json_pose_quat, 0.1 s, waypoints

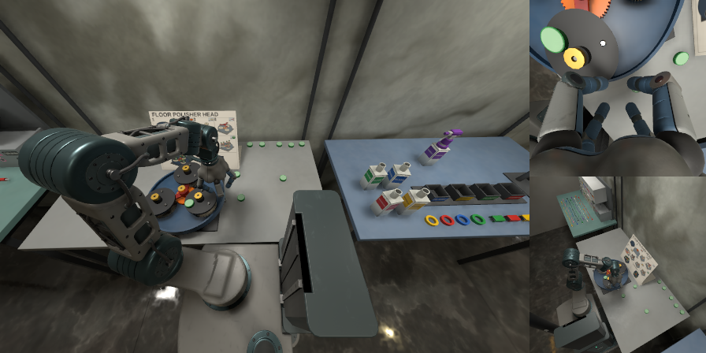R 126 -324 146, 1 0 -100, -94 -35 -1, 49, tips 0 -34 157, 35 0 157, 0 34 157, -34 0 158. Base. Head -90 52. Camera -60 88 744, 0 -62 -79, -100 0 0
{"arm": {"position": [0.126, -0.324, 0.146], "rotation": [0.004, -0.820, 0.572, -0.002], "gripper": 0.049, "thumb": [0.000, -0.034, 0.157], "index": [0.035, 0.000, 0.157], "middle": [0.000, 0.034, 0.157], "ring": [-0.034, 0.000, 0.158]}, "base": [0.000, 0.000, 0.000], "head": [-1.569, 0.906]}

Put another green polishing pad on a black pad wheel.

{"arm": {"position": [0.095, -0.340, 0.120], "rotation": [0.002, -0.867, 0.498, 0.002], "gripper": 0.050, "middle": [0.000, 0.034, 0.158], "ring": [-0.035, 0.000, 0.158]}, "base": [0.000, 0.000, 0.001], "head": [-1.567, 0.906]}
